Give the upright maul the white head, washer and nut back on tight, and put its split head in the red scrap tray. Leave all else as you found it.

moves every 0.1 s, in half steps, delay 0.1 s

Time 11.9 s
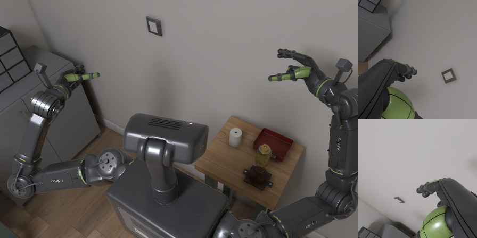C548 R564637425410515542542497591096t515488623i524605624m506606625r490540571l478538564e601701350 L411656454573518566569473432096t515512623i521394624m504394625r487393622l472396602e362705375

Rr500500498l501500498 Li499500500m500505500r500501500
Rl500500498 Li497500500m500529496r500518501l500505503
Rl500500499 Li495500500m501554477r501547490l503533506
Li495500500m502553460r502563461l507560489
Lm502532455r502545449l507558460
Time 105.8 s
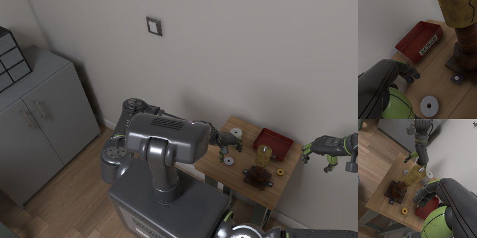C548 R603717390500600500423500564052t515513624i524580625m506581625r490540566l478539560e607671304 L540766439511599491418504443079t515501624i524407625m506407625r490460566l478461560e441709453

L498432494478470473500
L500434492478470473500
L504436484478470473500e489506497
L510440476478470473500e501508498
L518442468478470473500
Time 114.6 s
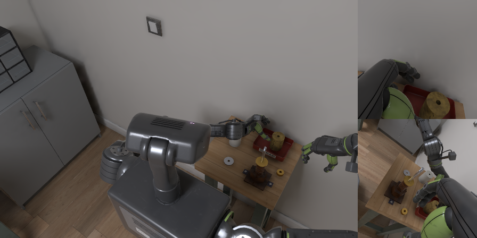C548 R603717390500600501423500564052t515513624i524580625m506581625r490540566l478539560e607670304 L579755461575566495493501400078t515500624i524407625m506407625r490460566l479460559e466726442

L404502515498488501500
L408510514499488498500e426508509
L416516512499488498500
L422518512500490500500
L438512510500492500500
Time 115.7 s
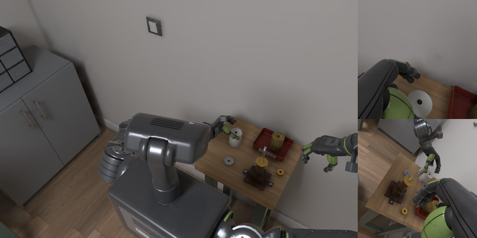C548 R603717390500600500423500564052t515513624i524580625m506581625r490540566l478539560e607670304 L546759467575565506508500400078t515500624i524407625m506407625r490460566l479460559e436730444

L496524501e501504498
L498536501t500497500i500501500m500501500e503508495
L502538499t501490500i500504500m500504499r500500498l500500499
L502534499t500496500i500503500m500503500r500500499l500501500
L500524500t501488500i499507500m500507499r500500498l500500499
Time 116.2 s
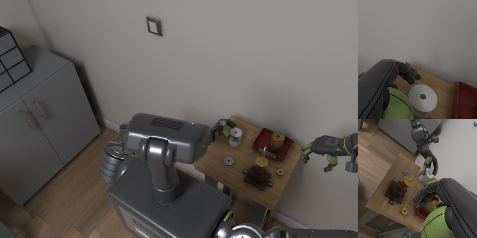C548 R603717390500600500423500564052t515513624i524580625m506581625r490540566l478539560e607670304 L546766467575566506508500400069t515494624i524410625m506410625r490460566l479460559e436732443

L498510501t500504500i500499500m500499500r500500501l500500501
hold
L498498499t499508500
Lt500503500
Lt500494500i500506500m500506500
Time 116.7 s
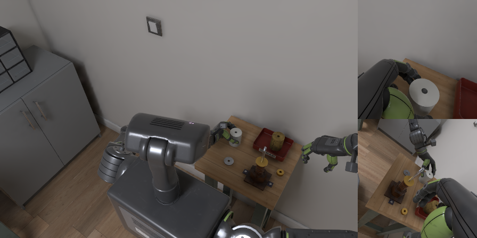C548 R603717390500600501423500564052t515513624i524580625m506581625r490540566l478539560e607670304 L547770467575566506508500400067t515494625i524412625m506412625r490460566l479461559e436734441

Lt500489500i500512500m500512500
Lt500489500i500512500m500512500
Lt500490500i500511500m500511500
Lt500499500i500501500m501500500
Lt501490498i499504499m500503499r500500498l500500499
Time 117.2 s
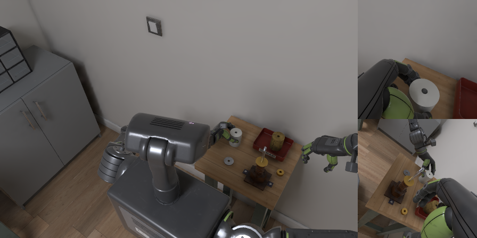C548 R603717390500600500423500564052t515513624i524580625m506581625r490540566l478539560e607670304 L547770467575566506508500400050t515487625i524423626m506423625r490460566l479461559e437734441

Lt501480497i499507499m500506498r500500497l501500497
Lt501478496i499510498m499509497
Lt501477496i499513498m500512497r500500497
L498490501t502478496r500500497l500500498
L498482499l500500498
L500464492499502498500r500500497l500500498
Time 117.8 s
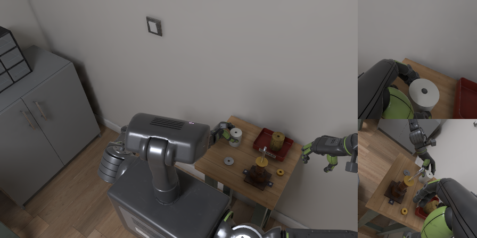C548 R603717390500600500423500564052t515513624i524580625m506581625r490540566l478539560e607670304 L547770467575566506508500400047t515485624i524423625m506423625r490460562l479461556e437734442

L502446485499504498500t502477496r500500497l500499498e502478514
L507428473500510500500e504468520
L512416461500516500500r500499498l500499498e508464521
L516408454500518500500e512464521
L517406451500518500500e519462522
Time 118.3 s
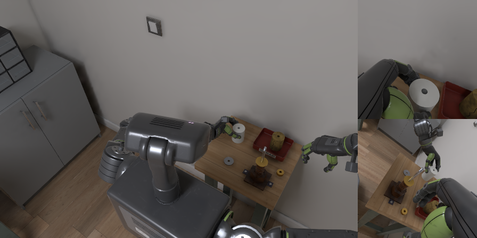C548 R603717390500600500423500564052t515513624i524580625m506581625r490540566l478539560e607670304 L550752460576565499499500400047t515485625i524424625m506423625r491459558l479459553e438725447

L517404449500520500500r499499499l500499499e523458521
L517404451500520500500e525456520
L517404451500520500500e530454518
L517404449500520500500t503477495r500499499e534454515
L517410449500518500500e537456512
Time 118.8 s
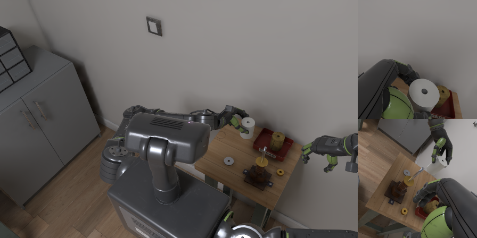C548 R603717390500600500423500564052t515513624i524580625m506581625r490540566l478539560e607670304 L555726446574565485481500402047t515485625i524424625m506423625r490458557l478458552e445713452

L517422445500514500500e542458509
L521442438500510500500
L526460430499506498500
L525478428
L522486433
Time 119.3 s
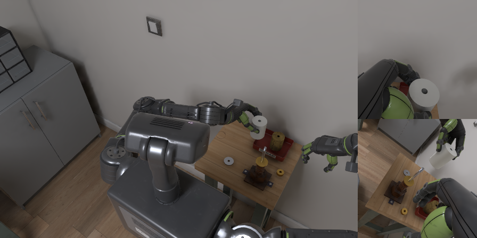C548 R603717390500600500423500564052t515513624i524580625m506581625r490540566l478539560e607670304 L561710431572565478471499404047t515485624i524423625m506424625r490458556l478458551e457707452

L517492449
L509494466
L502494485
hold
hold
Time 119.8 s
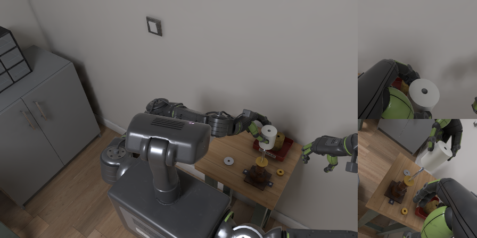C548 R603717390500600500423500564052t515513624i524580625m506581625r490540566l478539560e607670304 L566708419573565478471499404047t515485624i524424625m506424625r490458556l478458551e468706449

hold
L498504499502502499500e498498501
L498510499502502501500e498498501
L498514501e496502501
L498518501e496510499
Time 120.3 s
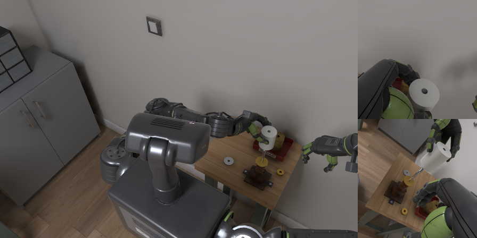C548 R603717390500600501423500564052t515513624i524580625m506581625r490540566l478539560e607670304 L566709419572566478470500404047t515485624i524424625m506424625r490458556l478458551e468706449

L496516501
L496512499
L496512499
L498510499
L498506501
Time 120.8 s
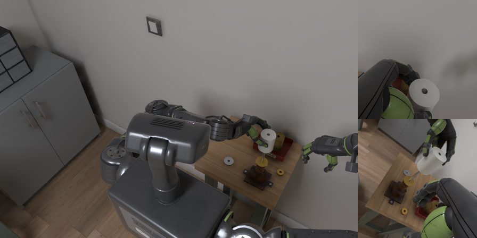C548 R603717390500600500423500564052t515513624i524580625m506581625r490540566l478539560e607670304 L566714419572566478470500405047t515485624i524424625m506424625r490458556l478458551e466709449

L498504501
L496502499
hold
hold
hold
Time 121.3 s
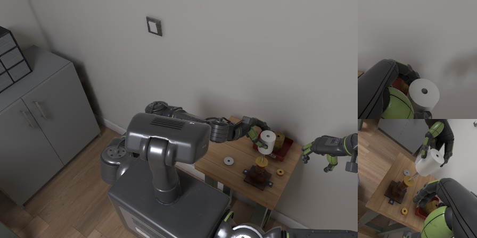C548 R603717390500600500423500564052t515513624i524580625m506581625r490540566l478539560e607670304 L566716419572566478470500405047t515485624i524424625m506424625r490458556l478458551e466710448

L496506499
L496518499
L498532501
L498540501
L496550499501498502500e490524495
